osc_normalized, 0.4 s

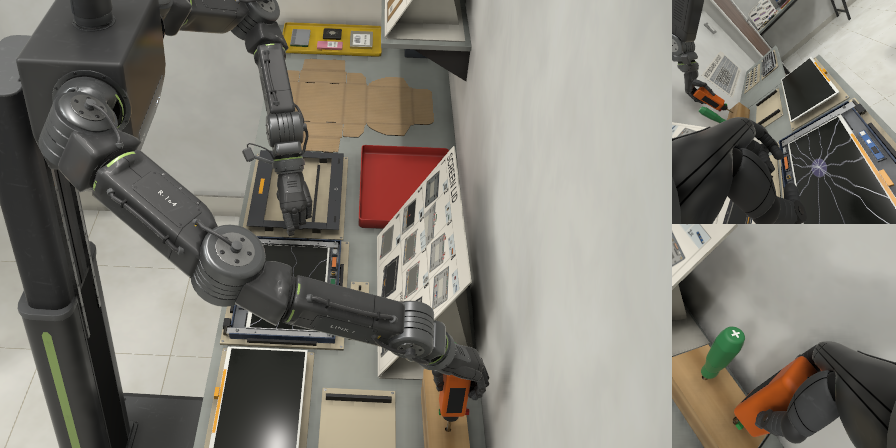R 679 -326 182, 0 3 -100, 95 30 1, 35, tips 18 14 104, 15 63 105, 2 60 105, -10 58 102, -23 57 92. L 357 92 156, 0 0 -100, -27 96 0, 18, tips 14 -18 91, 14 -61 92, 5 -37 62, -8 -34 56, -18 -33 50. Base. Camera 510 -1317 1340, -3 77 -64, 100 5 2

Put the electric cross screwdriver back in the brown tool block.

[0.006, 0.001, -0.013, 0.000, 0.000, 0.000, 0.04, 0.011, -0.232, 0.071, -0.013, 0.141, 0.033, -0.010, 0.080, 0.020, -0.003, 0.048, 0.014, -0.001, 0.017, 0.000, 0.000, 0.000, 0.000, 0.000, 0.000, 0.000, 0.54, 0.000, 0.000, 0.000, 0.000, 0.000, 0.000, 0.000, 0.000, 0.000, 0.000, 0.000, 0.000, 0.000, 0.000, 0.000, 0.000, 0.000, 0.000]
